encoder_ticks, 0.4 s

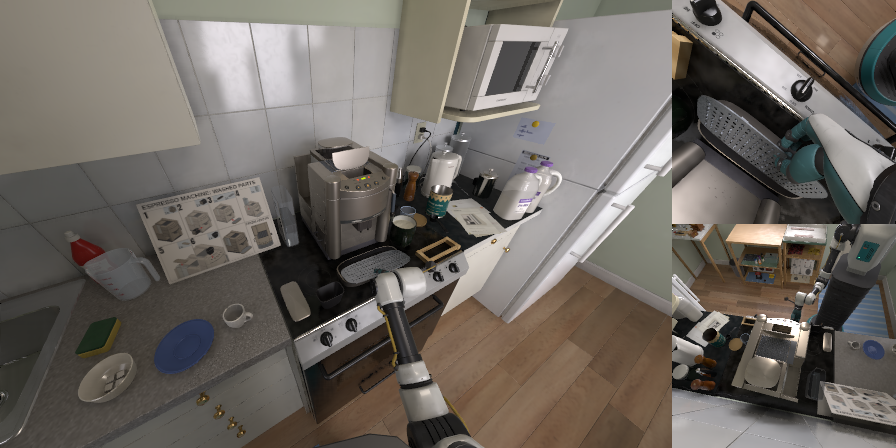R joints 13 4 97 8 -72 162, 582 -270 955, 93 24 -27, -23 -18 -96, 0, tips 14 39 124, 24 51 125, 6 49 123, -10 43 56, -22 42 50. Torso joints 457. Base. Camera 87 -37 1576, 79 -14 -60, -18 -98 -1
2200,2098,3154,2142,1225,3891,0,14,39,124,24,51,125,6,49,123,-10,43,56,-22,42,50,457,0,0,2048

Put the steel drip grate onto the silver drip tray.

2197,2098,3159,2148,1221,3884,0,16,66,111,22,41,120,4,34,113,-11,42,56,-22,42,51,457,0,0,2048
